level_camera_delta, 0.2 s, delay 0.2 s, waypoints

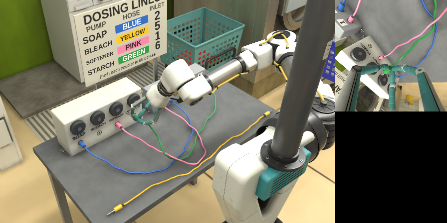R -104 854 1009, -48 83 27, -36 10 -93, 7, tips 0 -15 198, 4 5 197, -5 7 198. Base. Camera 1024, 0 63 78, 100 0 0

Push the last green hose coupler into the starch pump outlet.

R521589575502538498505t500521493i482487491m520485489 B500500500
